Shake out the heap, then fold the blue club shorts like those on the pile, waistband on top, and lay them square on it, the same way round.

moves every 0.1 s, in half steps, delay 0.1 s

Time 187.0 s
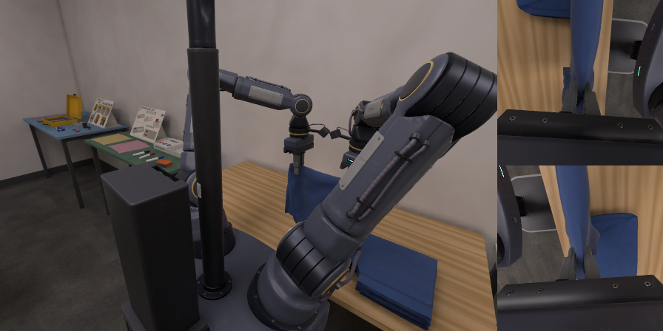C522 R583587412494600506569500572011e577508332 L551587443506600494431500428008e474510446

B513434513
R498498500 B512438513
B511442512
B511446511
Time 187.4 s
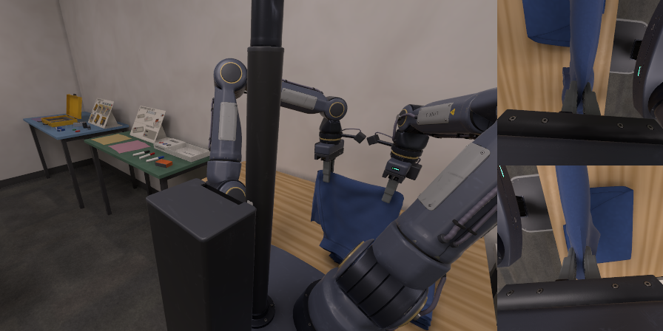C522 R604587400493600506566500575011e602508320 L571587430506600494433500425008e493510431

B509452510
B509456509
B508461508
B506467507
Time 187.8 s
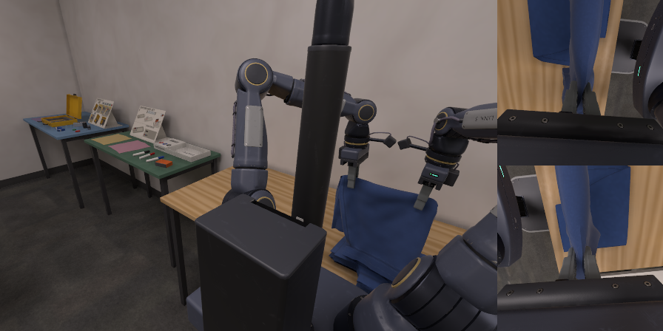C522 R620587393493600506564500577011e619508313 L586587421506600495436500424008e508510421

B504474505
B504481504
B503487503
B501493502
